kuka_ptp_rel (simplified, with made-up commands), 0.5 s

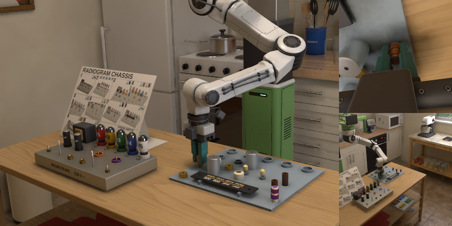R joints -93 65 115 109 -57 -78 -19, 618 166 36, 0 0 -100, -11 -99 0, 17. Torso joints 517. Base. Camera 1754 1078 608, -71 -65 -27, -66 75 -5

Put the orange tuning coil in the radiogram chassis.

PTP_REL {A1 5.94, A2 3.17, A3 -9.09, A4 7.45, A5 -6.10, A6 -9.37, A7 -8.59}
GRIP(14.6)
